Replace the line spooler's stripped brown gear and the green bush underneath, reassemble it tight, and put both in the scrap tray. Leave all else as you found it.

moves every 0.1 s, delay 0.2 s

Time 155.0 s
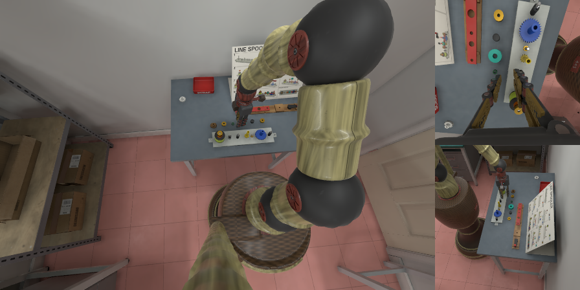C569 R526697360501600499527499404030e537543301

R454498527500502501500
R455498528
R455499528501502502500
R455499527501502502500
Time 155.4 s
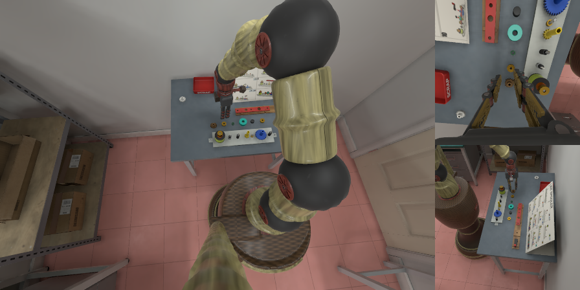C569 R506697372501600499524499403030e527548308

R455498527501502501500
R455498528501502501500
R455499527500502501500
R455499527500502501500
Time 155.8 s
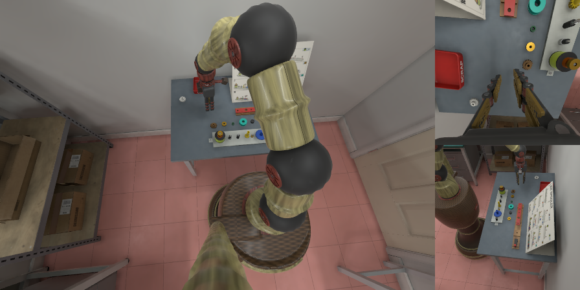C569 R487697384501600499521499402030e517555315

R456498527501502501500
R458498526
R460498524501501501500
R465500521501502501500
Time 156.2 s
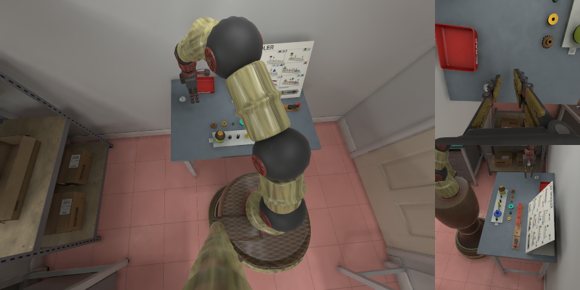C569 R467697397501600499518499402030e507564323

R471502518
R479509513
R486518508501501501500
R493524504
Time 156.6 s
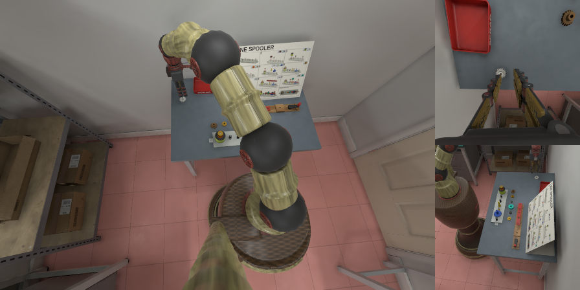C569 R452698406501600499516499401030e499575329

R498524501
R501520499
R501514499
R501507499
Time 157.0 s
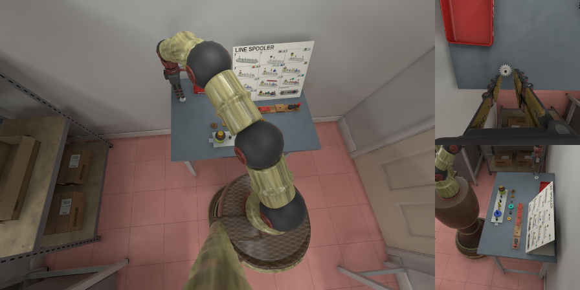C569 R448708409501600499515499401030e495584332

hold
hold
hold
hold
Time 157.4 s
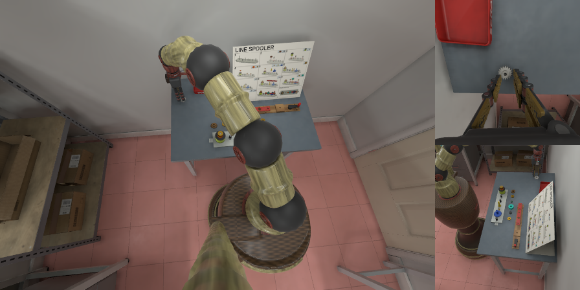C569 R448713409500600500516500401030e495586333

R502500501
R503503503
R504507503
R503510502
